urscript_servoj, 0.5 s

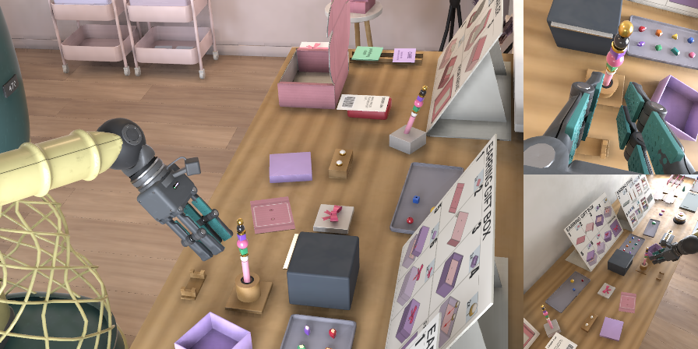R joints 104 67 65 129 47 66 83, 704 -320 126, 62 -8 -78, -17 -99 -3, 28. Torso joints 606. Camera 1055 -1343 945, -20 82 -54, 98 19 -8
servoj([1.8229, 1.1744, 1.1261, 2.2432, 0.8282, 1.1584, 1.4541])
rq_move(192)
set_torso([0.606])

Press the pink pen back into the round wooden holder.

servoj([1.7426, 1.1732, 1.0782, 2.2328, 0.5813, 1.0588, 1.4923])
